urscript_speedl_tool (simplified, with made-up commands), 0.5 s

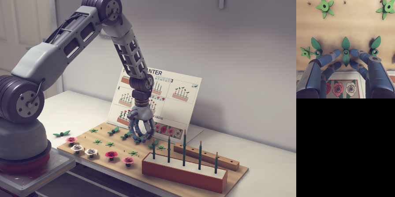R -28 776 1512, 0 100 0, -82 1 57, 23, tips 18 -20 146, 18 19 147, -18 20 146, -18 -20 146. Base. Camera 802, 0 37 93, 100 0 0

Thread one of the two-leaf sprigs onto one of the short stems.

speedl(in_tool([0.000, -0.001, -0.001, 0.00, 0.00, 0.02]), a=5)
rq_move(255)
set_thumb([0.000, 0.010, -0.002])
set_index([0.000, -0.015, -0.004])
set_middle([0.000, -0.015, -0.002])
set_ring([0.000, 0.013, -0.002])
set_base([0.000, 0.000, 0.000])
